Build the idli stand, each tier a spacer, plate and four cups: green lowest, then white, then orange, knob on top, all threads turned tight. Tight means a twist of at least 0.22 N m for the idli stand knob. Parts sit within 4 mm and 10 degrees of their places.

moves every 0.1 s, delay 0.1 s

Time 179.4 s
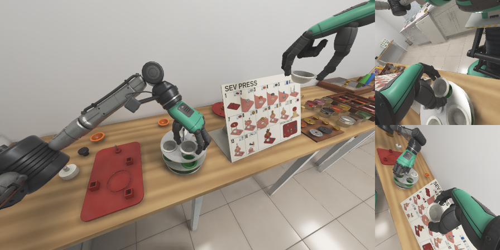C540 R574528334500600499418501557053t515512624i524579626m506580625r490540562l478540556e619525257 L500575315501600500410501544053t515489625i524420626m506420625r490460562l479461556e415560288 E500532

hold
hold
L500508501
L500516501
L501518501
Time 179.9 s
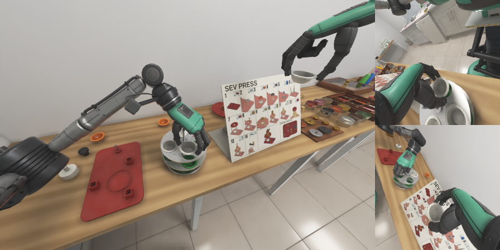C540 R574528334500600499418500557053t515512624i524579626m506580625r490540562l478540556e619525257 L500578315502600500410502543053t515489625i524420626m506420625r490460562l479461556e414561288 E500532

L501513501
L500507500t501497500
hold
hold
hold
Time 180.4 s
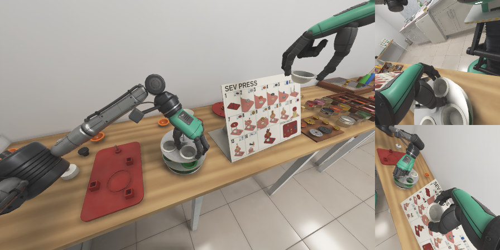C540 R574528334500600499418500557053t515512624i524579626m506580625r490540562l478540556e619525257 L500583316502600500410502543053t515489625i524420626m506420625r490460562l479461556e414563286 E500532

hold
R497490500
R492482500 Lt500499500i500501500m500501500
R480483499 Lt500501500i500499500m500499500
R468492499 L500500500t500502500i500498500m500498500
R457506499 Lt500502500i500497500m500497500
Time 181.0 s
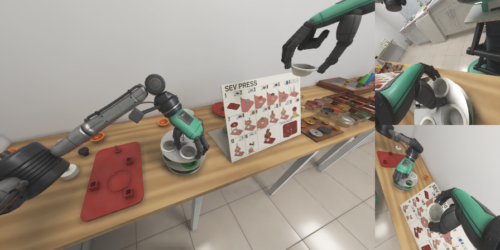C540 R571523334500600499418500557053t515512624i524579626m506580625r490540562l478540556e617522260 L500582316502600500410502543054t515489625i524420626m506420625r490460562l479461556e414563287 E500532

R450519499 L500498500t500503500i500496500m500497500
R448531499e497504506 L499489500500499501500t500502500i500496500m500496500r500500502l500500502
R450537498 L497479500500498501500
R453541498501500501500 L487472502500495500500
R455544497 L474471504500491500500r500500502l500500502
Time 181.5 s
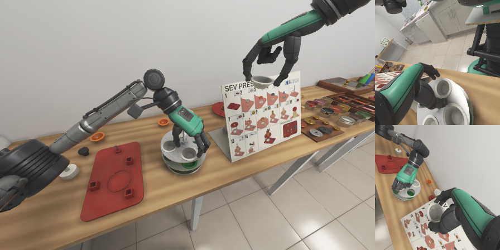C540 R546533333501600499418501558053t515512624i524579626m506580625r490540562l478540556e615523264 L499578316501600500409501542062t515492625i524415626m506415625r490460564l479461558e414562287 E500532

R457546498 L457476507500486500500e465488485
R457548498e492509513 L443486510500482500500e456490475
R459549498e491510514 L436495511500481500500
R460547497e489508515 L435500511500481500500
R465545497 L436505512500481501500
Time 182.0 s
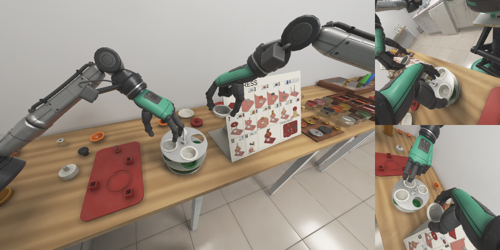C540 R524557332500600500418500558053t515512624i524579626m506580625r490540562l478540556e611528271 L477568320502600501402501518063t515492625i524414626m506414625r490460566l478461559e397556278 E500532

R469539498 L436508513500481501500
R476532498 L436511512499481501500
R483521499 L436512513499481501500
R492511499 L437513513500481501500
R498503500 L437514513500481501500
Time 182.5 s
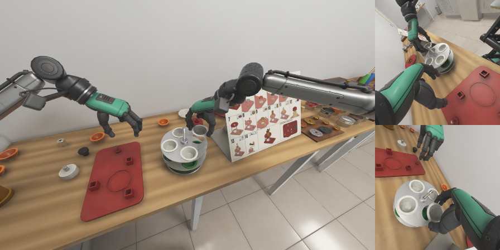C540 R509576331500600500418500558053t515512624i524579626m506580625r490540562l478540556e604533278 L443573326501600500401501483063t515492625i524414626m506414625r490460566l478461559e380553257 E500532

L437514513500481501500
L438515513500481501500
L438515514501482501500
L437516514501482501500e495490487
L437516514500482500500e497492491
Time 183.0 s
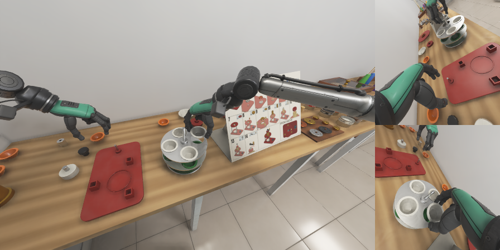C540 R508577331500600500418500558053t515512624i524579626m506580625r490540562l478540556e604533279 L410580333500600500413500451063t515492625i524414626m506414625r490460566l478461559e374547244 E500532

L438515513500481500500
L438515514500482501500
L438516514500482501500
L443515514500483501500
L448512512500485501500
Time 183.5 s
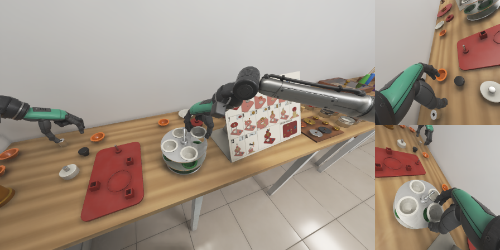C540 R508578331500600500418500558053t515512624i524579626m506580625r490540562l478540556e604534279 L377589340500600500433500426063t515492625i524414626m506414625r490460566l478461559e373547243 E500532

L461509509500488501500
L474506507500491501500
L487503504500495501500
hold
hold
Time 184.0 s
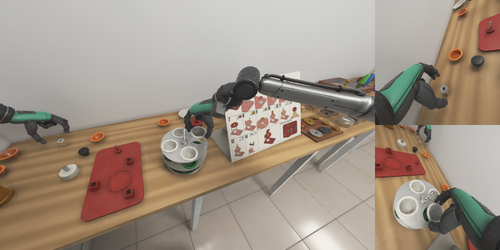C540 R508578331500600500418500558053t515512624i524579626m506580625r490540562l478540556e604534279 L358593344500600500449500414063t515492625i524414626m506414625r490460566l478461560e376550249 E500532

hold
R499507500
R499515500500500501500
R499517499
R499513499
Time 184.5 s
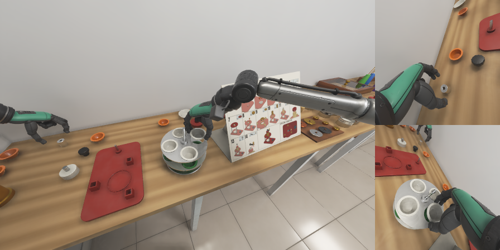C540 R508580331499600500418500558053t515512624i524579626m506580625r490540562l478540556e604535279 L358593344499600500449499414063t515492625i524414626m506414625r490460566l478461559e376550249 E500532

hold
R500502500
hold
hold
hold
Rt500503500 L500512501t500498500i500502500m500503500
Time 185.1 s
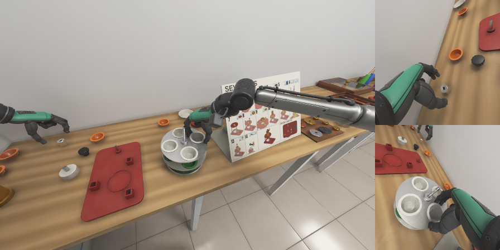C540 R508584331499600500418499558053t515512624i524579626m506580625r490540562l478540556e604536279 L359593344499600500449499414063t515492625i524414626m506414625r490460566l478461560e376550249 E500532

Rt500501500i500499500m500499500 L500524501t500493500i500508500m500508500
Rt500499500i500501500m500501500 L500527501501500499500t500499500i499500500m500501500
Rt500498500i500502500m500502500 L500521501t500490499i499504499m500504499r500500499l500500499
Rt500498500i500503500m500503500 L500512500t500499500i500502500m500502500r499500500l501500500
R500498499t500497500i500503500m500503500 Lt500496500i500505500m500505500
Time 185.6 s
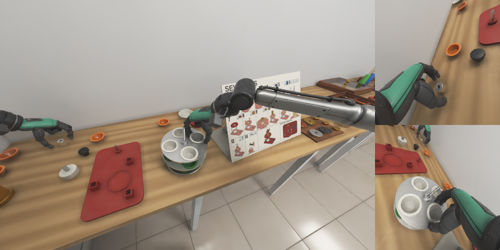C540 R508584331499600500418499558055t515511624i524580626m506581625r490540562l478540556e604536279 L359603345500600501449501414055t515488625i523418625m506418625r490460566l478461559e377553249 E500532

R501490499i500505500m500504500r500500502l500500502 Lt500497500i501505500m500504500r500500501
R503480499500501500500 Lt500487498i500506499m500505499r500500499l500500499
R514473498500503500500r500500502 L500500500t500499500i500502500m500502500r500500501l500501500
R527470496500506499500r500500502l501500501 Lt500494499i500504500m500504500r500500499
R543471492500507499500l501500501e525489471 Lt500504501i500499501m500499501r500500501l500500501
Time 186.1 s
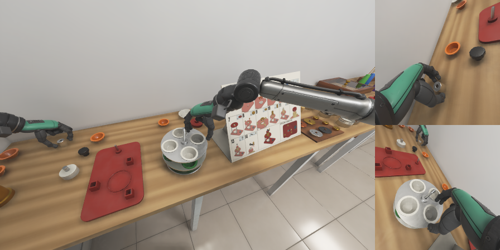C540 R510577331499600500419499559063t515508624i524585626m506586625r490540564l478539558e606534277 L359604345500600501449501414037t515477624i524426625m506425625r490460565l479461559e377554249 E500532

R555474490499508500500e530491461 Li500499500
R562478488499508500500l500500501
R563482488499508499500
R564486488499508499500
R564488488499508499500
